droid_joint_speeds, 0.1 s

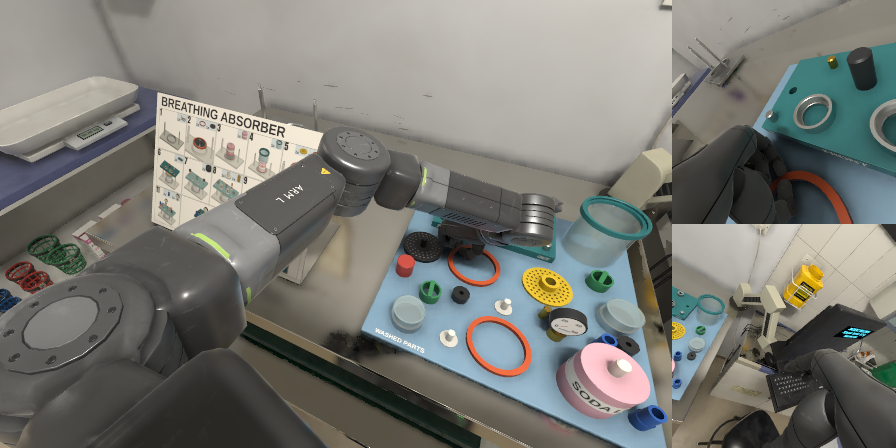R joints 121 65 -60 94 89 -115 28, 365 -388 482, 0 0 -100, 100 0 0, 96, tips 15 -12 123, 21 106 124, 4 106 125, -13 107 122, -28 104 102. L joints 83 13 -105 65 59 -93 126, 575 152 4, 1 0 -100, -36 -93 0, 0, tips 18 -36 106, 19 -55 108, 7 -44 66, -10 -40 58, -21 -40 53. Torso joints 379. Base. Head 41 45. Camera 53 51 551, 53 47 -71, 66 -75 0

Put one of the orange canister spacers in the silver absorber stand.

[0.00, 0.00, 0.00, 0.00, 0.00, 0.00, 0.00, 0.00, 0.000, 0.000, 0.000, 0.000, 0.000, 0.000, 0.000, 0.000, 0.000, 0.000, 0.000, 0.000, 0.000, 0.000, 0.000, 0.00, 0.00, 0.00, 0.00, 0.00, 0.00, 0.00, 0.99, 0.000, 0.000, 0.000, 0.000, 0.000, 0.000, 0.000, 0.000, 0.000, 0.000, 0.000, 0.000, 0.000, 0.000, 0.000, 0.000, 0.000, 0.000, 0.00, 0.00, 0.00]
